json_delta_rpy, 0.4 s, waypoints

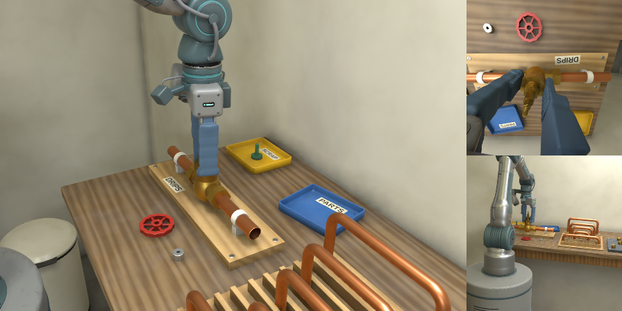R 466 -26 89, -1 0 -100, 29 96 0, 37. Camera 164 -662 458, 44 77 -46, 87 -49 0

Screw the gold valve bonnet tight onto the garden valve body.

{"arm": {"position": {"x": 16.6, "y": -15.1, "z": -0.4}, "rotation": {"roll": -0.3, "pitch": -1.3, "yaw": -56.0}, "grip": 0.31}}
